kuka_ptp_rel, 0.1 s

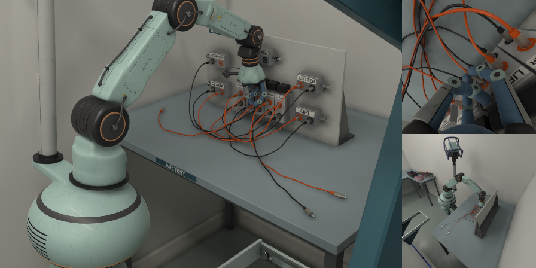R joints -2 35 75 -1 56 -3, 596 22 100, 8 0 -100, 99 9 8, 14, tips 0 28 100, 9 1 143, -9 0 143. Torso joints 249. Base. Camera -644 -1115 778, 59 68 -43, 74 -67 -4

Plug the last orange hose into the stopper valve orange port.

PTP_REL {A1 0.08, A2 -0.64, A3 1.01, A4 0.32, A5 -1.46, A6 -0.22}
GRIP(0.5)
